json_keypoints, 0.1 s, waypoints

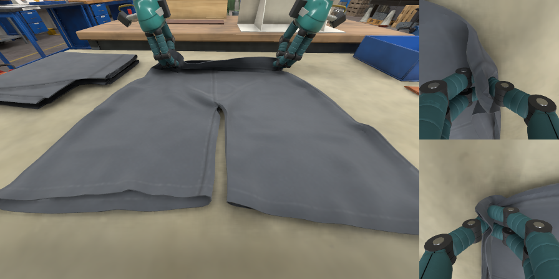R 657 -185 38, 25 21 -95, -96 -9 -27, 0, tips 0 -7 146, 12 6 148, -12 5 147. L 652 127 37, 23 -20 -95, 96 -10 25, 0, tips 0 2 141, 12 -8 145, -12 -8 145. Base. Head 2 45. Camera 186 3 183, 71 2 -71, 3 -100 0
{"right": {"points": [628.0, -209.8, 151.5, 667.1, -183.9, 40.6, 647.9, -185.6, 35.3], "thumb": [0.0, -6.6, 146.5], "index": [11.5, 6.3, 147.6], "middle": [-11.5, 5.2, 146.9]}, "left": {"points": [625.0, 151.4, 151.2, 662.1, 125.8, 39.6, 642.9, 127.8, 34.5], "thumb": [0.0, 1.6, 140.9], "index": [11.5, -8.1, 145.3], "middle": [-11.5, -7.6, 144.7]}, "base": [0.0, 0.0, 0.000], "head": [0.034, 0.784]}

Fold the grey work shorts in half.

{"right": {"points": [628.1, -210.4, 153.8, 667.1, -184.0, 43.0, 647.9, -185.6, 37.7], "thumb": [0.0, 26.9, 124.1], "index": [11.5, -20.9, 131.9], "middle": [-11.5, -18.6, 132.2]}, "left": {"points": [626.2, 151.1, 153.6, 662.3, 125.8, 41.5, 642.7, 127.8, 36.6], "thumb": [0.0, -18.1, 128.0], "index": [11.5, 11.4, 135.0], "middle": [-11.5, 11.9, 134.7]}, "base": [-0.7, 0.0, 0.000], "head": [0.033, 0.777]}
